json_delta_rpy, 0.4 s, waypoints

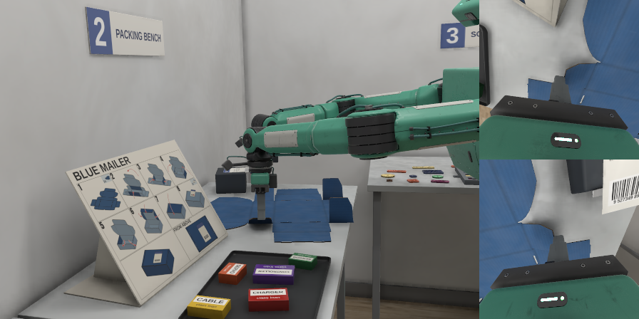R 707 -273 49, 1 -9 -100, -1 -100 9, 0. L 706 114 50, 0 9 -100, 1 -100 -9, 0. Base. Camera 641 1388 449, 9 -98 -19, -100 -9 -4

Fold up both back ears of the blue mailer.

{"right": {"position": {"x": 0.2, "y": -14.3, "z": -23.7}, "rotation": {"roll": 3.8, "pitch": 0.0, "yaw": 0.1}}, "left": {"position": {"x": -0.2, "y": 14.6, "z": -24.3}, "rotation": {"roll": -3.6, "pitch": 0.2, "yaw": 0.0}}, "base": {"forward": -0.1, "left": 0.0, "turn_left": 0.0}}
